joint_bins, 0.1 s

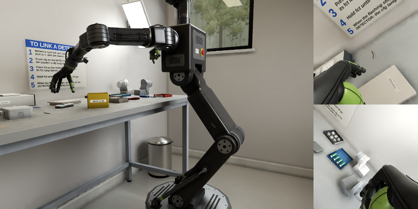R joints 84 82 -57 116 86 -81 23, 428 -355 1121, 0 0 -100, 98 19 0, 0, tips 21 44 81, 18 48 125, 6 43 74, -10 40 66, -22 38 60. L joints 85 61 -95 87 62 -53 47, 584 383 927, 0 0 -100, -98 -18 0, 96, tips 15 12 123, 21 -104 125, 4 -106 125, -12 -107 121, -28 -104 102. Torso joints 426. Base. Camera -474 1201 988, 49 -86 -12, -87 -49 -1

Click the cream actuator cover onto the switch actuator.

128 128 128 128 128 128 128 0 128 128 128 128 128 128 128 128 128 128 128 128 128 128 128 124 126 127 126 124 132 132 255 128 128 128 128 128 128 128 128 128 128 128 128 128 128 128 128 128 128 128
